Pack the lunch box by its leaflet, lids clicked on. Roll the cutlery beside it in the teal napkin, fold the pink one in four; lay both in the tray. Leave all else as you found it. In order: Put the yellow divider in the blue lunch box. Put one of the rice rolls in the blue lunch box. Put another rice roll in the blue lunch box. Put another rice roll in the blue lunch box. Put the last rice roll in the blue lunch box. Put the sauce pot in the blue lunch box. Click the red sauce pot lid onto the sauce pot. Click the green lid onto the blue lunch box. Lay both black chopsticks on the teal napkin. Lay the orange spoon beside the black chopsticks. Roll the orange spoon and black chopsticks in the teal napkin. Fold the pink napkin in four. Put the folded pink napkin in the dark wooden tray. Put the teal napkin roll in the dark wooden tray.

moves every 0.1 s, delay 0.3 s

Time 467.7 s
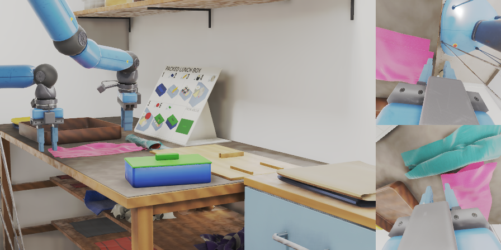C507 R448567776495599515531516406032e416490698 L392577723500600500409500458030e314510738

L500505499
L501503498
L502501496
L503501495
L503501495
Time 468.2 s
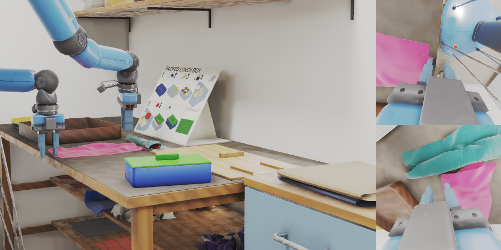C507 R448567776495599515531516406032e416490698 L392581722500600501409500458030e315510738

L503501495
L502501495
L502501495
L502501494
L503501494
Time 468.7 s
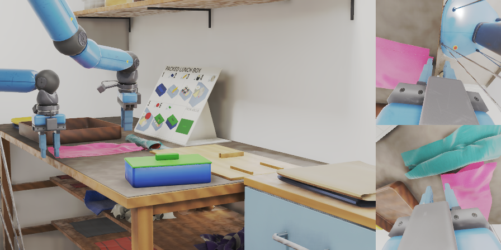C507 R448567776495599515531516406032e416490698 L394581720500600501409500458030e317511738

L503501495
L503501495
L503501495
L502502495
L502502495
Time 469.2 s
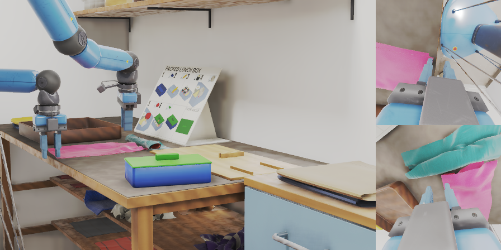C507 R448567776495599515531516406032e416490698 L395581717500600501409500458030e319511738

hold
hold
L500501499
hold
R501500499500499500503
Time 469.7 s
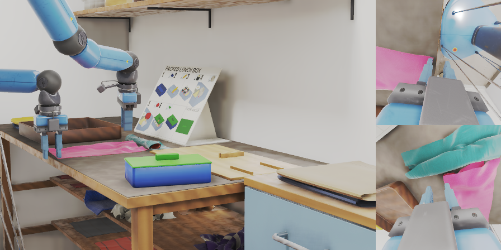C507 R448567776495599515531516406032e416490698 L396581715500600501409501458030e321511738

R501499497499496500500
R501499495498492499507 L500500500
R503499492498487498500 L500499500
R503500489498484498512 L500498500
R503500488497483498500 L500497499
R503500489497483498505 L499497499
R503499489498483498500 L499497500
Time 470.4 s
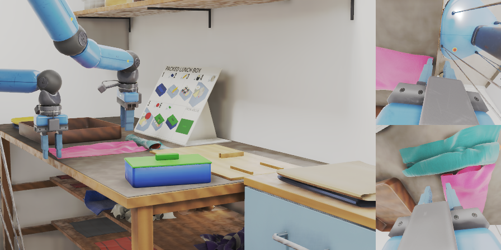C507 R449566774495599512542513410039e416490697 L396581715500600500409500458030e321511738

R503499489498483497504 L500497500
R503499489497483497500 L500497500
R503500489497483498505 L500497500
R503500489497483498500 L500497501
R503500489497483498504 L500497501
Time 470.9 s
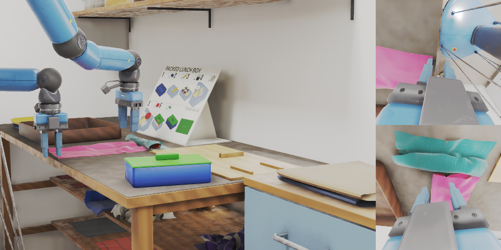C507 R451566767497600506572506431053e416492694 L396579715500600500409500458030e320511738

R503500490498483499500 L500496502
R502501491499483500504 L500496503500500500504
R501501491500483501500 L501495504
R501501492500483502504 L501494505500499500507
R501501493500483502500 L502494506
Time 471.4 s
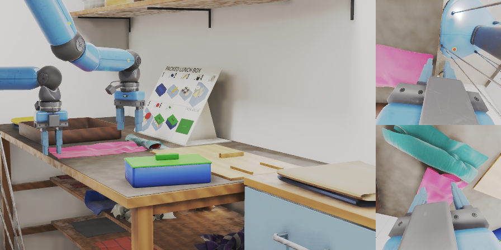C507 R452566762499600501589502455062e415494692 L396577716500600500409500458030e320511738

R500502492500483503504 L502494506500499500504
R500502492500483503500 L501494506500499500500
R500502492499483502504 L501494506500499500503
R500502492499483502500 L501494506500499500500
R500502492500483503504 L502494506500499500500
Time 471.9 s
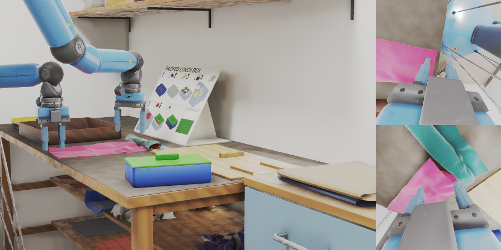C507 R453567757494600500599506490074e416496689 L397574719500600500410500456040e320511737

R500502492500483503500 L501494506500499500500
R500502492500483503504 L502494506500499500505
R500502492500483503500 L502495506500499500500
R500502493500483502500 L502495507500499500504
R500502495500487502500 L503495512
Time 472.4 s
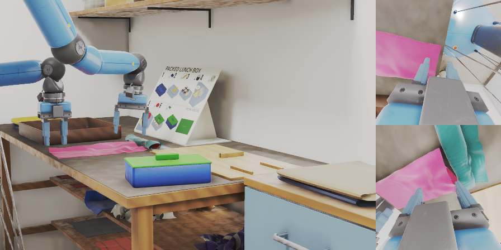C507 R453568753491599497598510520082e417496688 L398571722500600500411500455043e320511737

R500502496500491501500 L505494518501499500505
R501502498 L507495525
R500502499500499500503 L508496529500500500505
R500502500 L508496531
R500503500 L509496531500500500505
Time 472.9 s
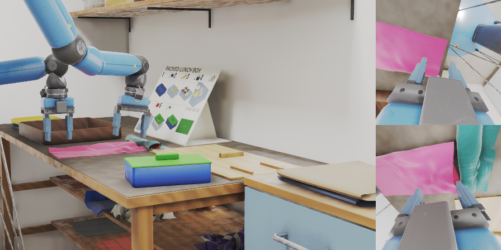C507 R453570750488599494588514545086e417496688 L400568728500600500412500453057e320511736

R500502500 L509496531
R500502499 L509496531501500500505
R500503499 L508496531
R500503500 L509496531501500500505
R500502501 L509496531
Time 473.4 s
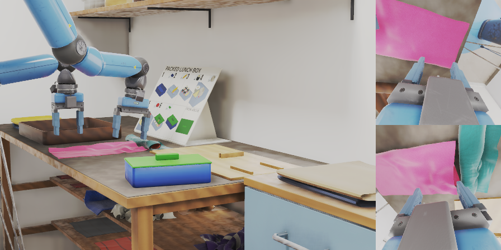C507 R453571749488599494588514546089e417496688 L405566745500600499412499453067e326512734

R499502500 L509496530500500500503
R499502500 L506497524
R500501500 L504498516
R500500500 L502498508
R500500499
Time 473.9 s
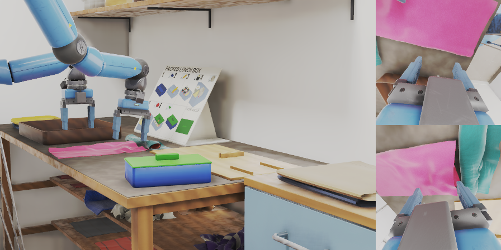C507 R453573749488599494588514546089e418496688 L410564762500600499412499453080e334512736

hold
hold
hold
hold
R498506503
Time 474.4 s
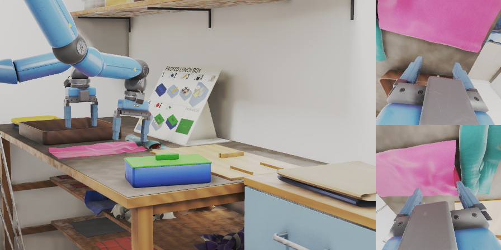C507 R453573749488599494588514546089e418496688 L411563766500600500412500453080e337511738

R497511505
R498511504
R499510502
R499508501
R500506500
R501503498
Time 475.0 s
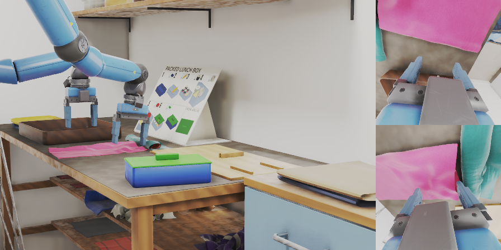C507 R452577751488599494588514546089e419494691 L411563766500600500412500453080e337511738

R502502496
R503502494
R503502494
R503502493499500501500
R502502493
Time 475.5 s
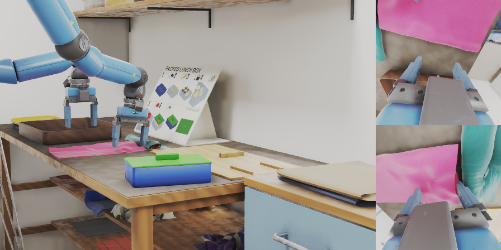C507 R452579751488599494588513546089e419494691 L410563766500600500412500453080e337511738

R502502493
R502502492
R502502492
R502502493
R502502493
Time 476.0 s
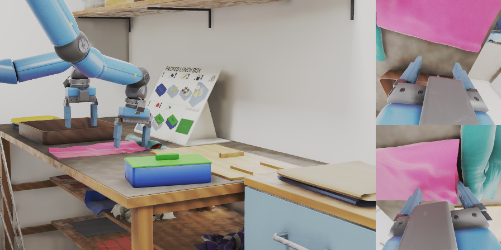C507 R454579748488599494588513547089e419495689 L411563766500600500412500453080e337511738

R502502493
hold
hold
hold
R500500498 L503501499
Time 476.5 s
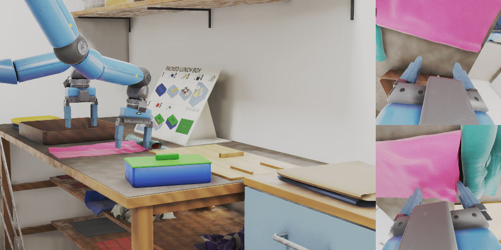C507 R455579746488599494587513547089e419496687 L411563766500600500412500453080e337511738

R500498497 L505501497
R500496498 L507501496
R500493500 L508502495
R499491500 L508502495
R497490499501500499500 L508502495
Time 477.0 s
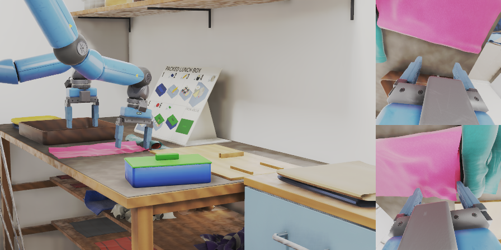C507 R455579745488599494588514546089e419496686 L412564766500600500412500453080e337511738

R496489498501500498500 L508503495
R495489496501500498497 L508503495
R492490494501500498497 L507503494
R488492491501500498500 L506503494
R484494489501500497500 L506503495
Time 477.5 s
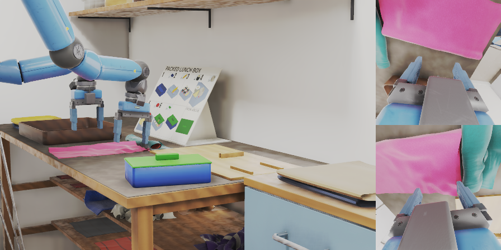C507 R454573744490599495588512546089e416499684 L417565763500600500412500453080e341511738

R480496487501500497500 L505503496
R479498486502500497500 L504502496
R479498486502500497497 L504502495
R479497486501500498500 L505502495
R480497487501500498500 L505502496
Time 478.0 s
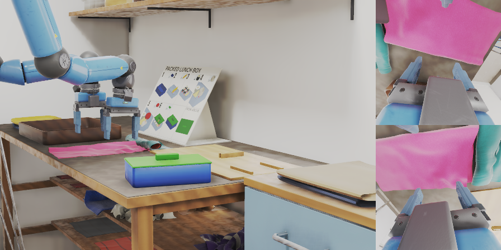C507 R446570739495600497588506546086e408505674 L420567760499600500412499453080e343511739

R484498490501500498500 L503502497
R489499493 L502501498
R495500497500500499500 L501501499
hold
R500500500
